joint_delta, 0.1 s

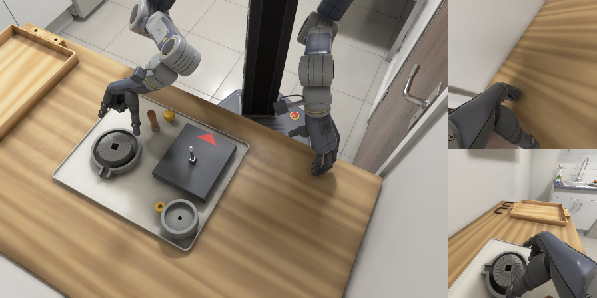R joints 60 37 -71 102 -16 -113 132, 466 -420 99, 51 -27 -82, -47 -88 0, 64, tips 15 -9 124, 16 97 126, 6 44 75, -10 40 66, -21 39 60. L joints -48 32 30 86 -32 -93 45, 504 44 27, -14 -17 -98, -83 -52 21, 96, tips 15 11 123, 21 -104 125, 4 -104 125, -13 -105 122, -28 -103 103. Torso joints 642. Base. Camera 965 -159 834, -50 0 -87, -1 100 1

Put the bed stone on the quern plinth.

R490486499468482517530500t500500500i500504498m501500500r500501500l500500500 L504503504494505498497500t500499501i500500500m499495500r500500500l500500500 B500500500
